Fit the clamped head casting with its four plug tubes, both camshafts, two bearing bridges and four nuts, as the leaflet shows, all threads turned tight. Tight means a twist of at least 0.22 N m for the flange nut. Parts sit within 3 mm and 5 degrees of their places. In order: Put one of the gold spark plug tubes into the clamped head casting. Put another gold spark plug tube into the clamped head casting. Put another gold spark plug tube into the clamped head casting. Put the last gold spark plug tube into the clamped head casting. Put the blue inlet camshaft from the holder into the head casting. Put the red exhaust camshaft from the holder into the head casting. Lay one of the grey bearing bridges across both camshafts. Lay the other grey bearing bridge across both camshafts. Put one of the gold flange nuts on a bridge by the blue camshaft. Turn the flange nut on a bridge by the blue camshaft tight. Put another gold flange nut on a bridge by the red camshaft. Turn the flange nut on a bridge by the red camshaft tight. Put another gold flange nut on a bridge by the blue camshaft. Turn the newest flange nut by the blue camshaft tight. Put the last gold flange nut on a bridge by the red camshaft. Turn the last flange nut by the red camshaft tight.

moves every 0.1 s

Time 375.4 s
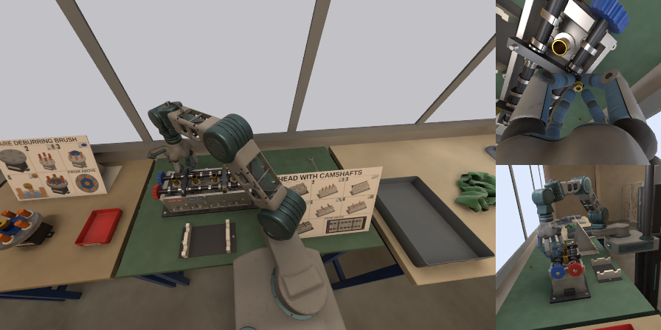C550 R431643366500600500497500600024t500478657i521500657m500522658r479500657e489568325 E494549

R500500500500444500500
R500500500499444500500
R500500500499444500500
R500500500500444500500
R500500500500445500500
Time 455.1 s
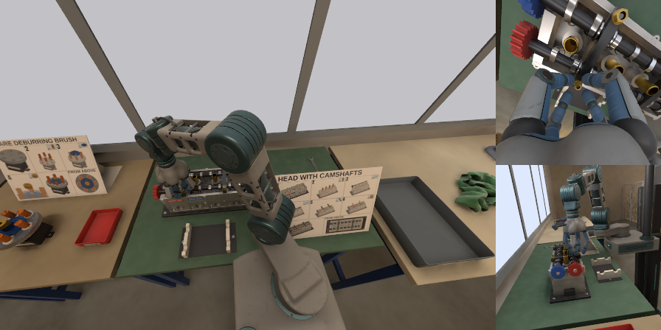C550 R434643337500600500598500481028t500476657i523500657m500524658r465500661e496555307 E494549

Rm500504500r497500499
Rr511500496
R500500500500495500500r514500496
R500502500500475500500r509500498
R500504500500454500500t500504500i495500500m500495500r508500499
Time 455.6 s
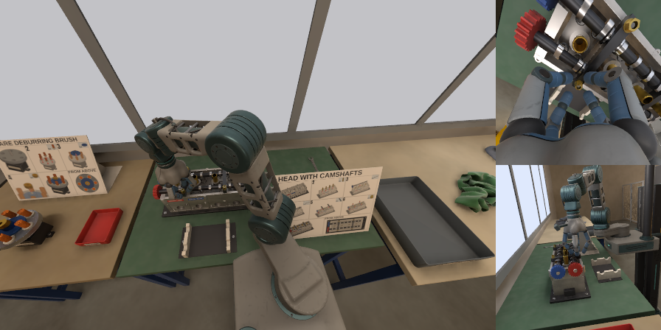C550 R434643337500600500600500506033t500474657i526500657m500526658r472500658e496555307 E494549

R500503501500446500500r507500499
R500501501500445500500t500504500
R501500500500444500500t500504498i494500497m500493497r507500497
R501500500500444500500t500510496i485500493m500484493r516500493
R500501500500444500500t500503499i495500498m500494498r505500498e504505506
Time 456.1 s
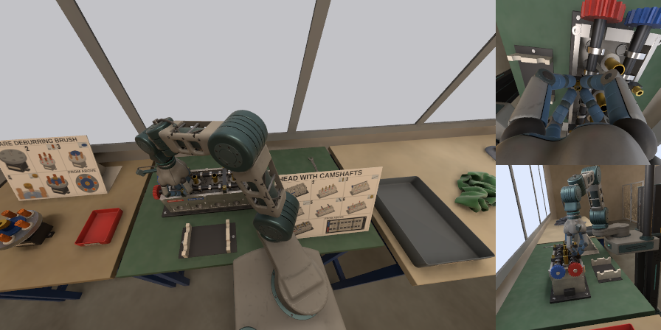C550 R434644337500600501544499590012t500483655i515500654m500514654r484500654e497556309 E494549

R500501500499444500500t500506498i490500496m500490496r509500496
R500501500499444500500t500495503i506500503m500505503r495500503
R500501499500450500500t500506497i489500495m500489495r511500495
R500500499500470500500t500516491i475500484m500476484r524500485
R500500500t500524484i465500474m500465473r534500474
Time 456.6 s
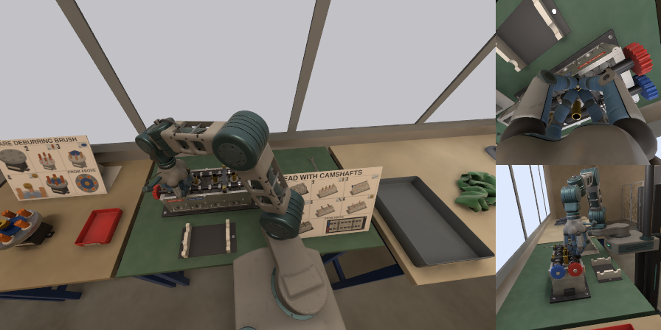C550 R434644337500600500467500594008t500485654i513500654m500513655r487500654e498558311 E494549

R500500500500499500500t500521487i467500475r531500476
Rt500520487i468500475m500468474
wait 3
R500499499
R500498499
hold
hold
R501498499500523500500
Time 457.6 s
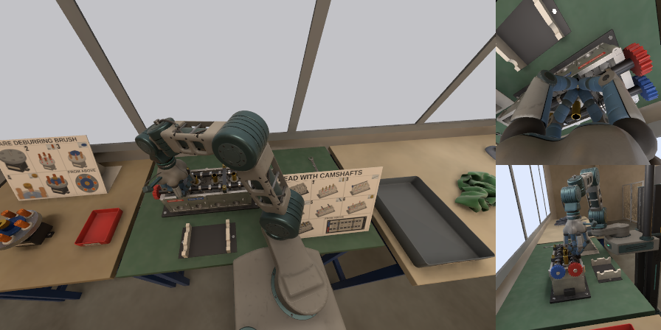C550 R434644337500600500467500595008t500485654i513500654m500512654r487500654e498558311 E494549

R501498499500546500500
R500498499500555500500
R500498499500556500500
R500498499500557500500
R500498499500556500500t500519488
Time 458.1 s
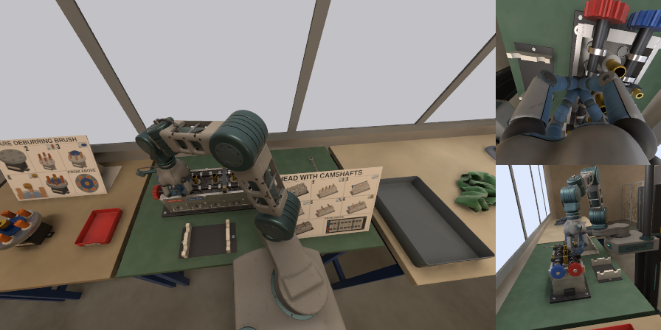C550 R434644337501600500559500580007t500486654i513500654m500512654r487500654e497556309 E494549

R499498499501556500500
R499498499501552500500
R499498499500533501500
R499498500
hold
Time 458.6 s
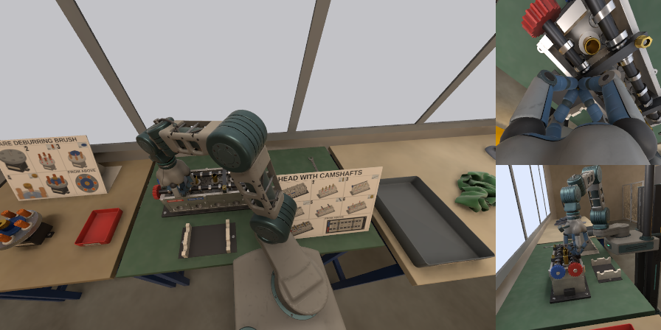C550 R434644336500600499598500522007t500486654i513500654m500512654r487500654e496555308 E494549

hold
Rt500510495i482500489m500482489r517500490
Rt500499500i499500500m500499500r499500500
Rt500498500i502500500m500502500r498500500
Rt500496500i504500500m500504500r496500500
Rt500496500i504500499m500503499
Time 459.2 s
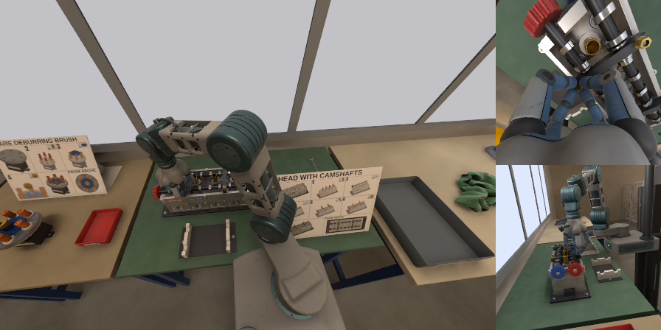C550 R434643337500600500598500522015t500482654i516500655m500516655r484500654e496555308 E494549

Rt500498500
hold
Rr499500500
R500500500500488500500t500498501i504500501m500505501r496500501
R500499500500465500500t500495502i506500502m500507502r494500502
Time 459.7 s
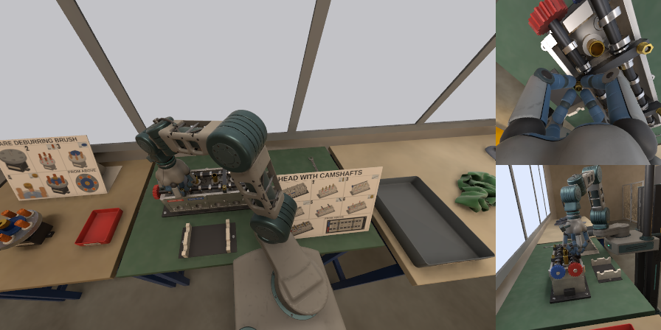C550 R434643336500600500593500536020t500480654i520500654m500519655r481500655e496556308 E494549

R501499500500450500500i502500501m500501501r498500501
R501499500500445500500t500506498i487500495m500486494r513500495
R500499500500444500500t500501502i500500502m500499502r500500502
R500500500500444500500i502500503
R500501500500444500500t500498501i502500501m500501501r499500501
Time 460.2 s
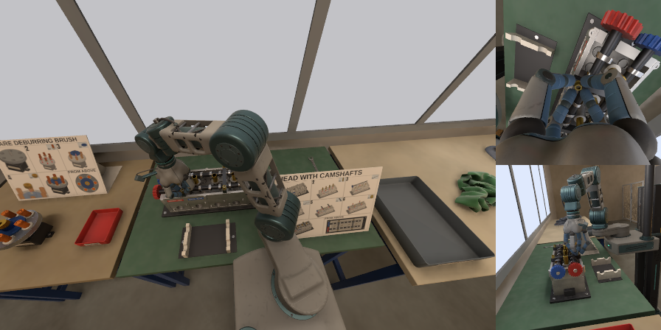C550 R434643336500600500527500596019t500479657i518500656m500518656r482500656e497556309 E494549

R500501500500444500500t500503498i495500498m500495498r506500498
R500500500500445500500t500505497i492500496m500491496r509500496
R501500500500445500500t500502501i500500502m500499502r501500502
R500500500500457500500i506500503m500505502r495500502e503504504
R500501500500479500500m500506503
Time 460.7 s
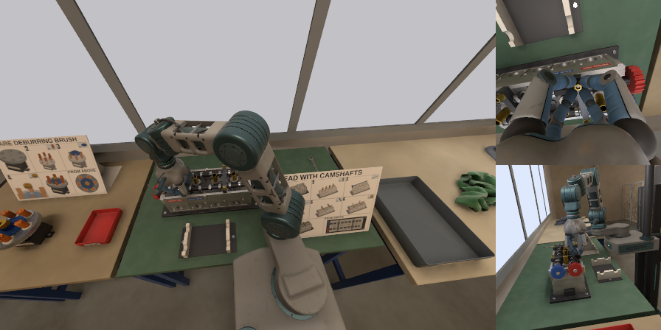C550 R434643337500600500435500576015t500482656i517500656m500516656r484500656e499558311 E494549

Rt500503501m500504501
R500500500
R500499500500500500500t500504500m500501500
Rt500502499i497500499m500497499r502500499
R500500500t500512493i481500491m500481490r518500491
